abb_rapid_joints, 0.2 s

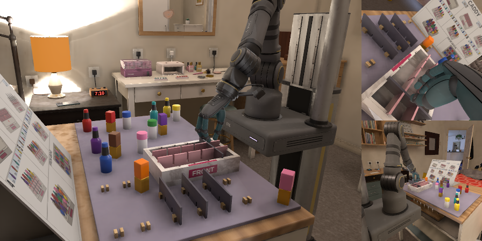R joints -31 7 9 125 -50 29 78, 401 218 91, -4 -2 -100, 100 4 -4, 9, tips 13 28 105, 18 50 105, 4 51 104. Torso joints 471. Base. Camera 767 843 377, -38 -87 -32, -92 39 2
MoveAbsJ [-30.9,7.0,9.0,125.4,-50.1,28.6,77.8], vmax, fine, tool0;
g_MoveTo 9.4;
Set_thumb [13.1,28.5,104.7];
Set_index [18.3,50.5,104.6];
Set_middle [3.6,50.5,104.4];
Set_torso [470.9];
Set_base [0.0,0.0,0.0];

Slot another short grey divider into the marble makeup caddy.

MoveAbsJ [-34.3,15.7,10.6,113.0,-50.3,34.9,80.3], vmax, fine, tool0;
g_MoveTo 18.9;
Set_thumb [13.2,22.9,104.6];
Set_index [18.3,54.6,105.3];
Set_middle [3.6,55.5,105.4];
Set_base [0.0,-0.2,0.0];
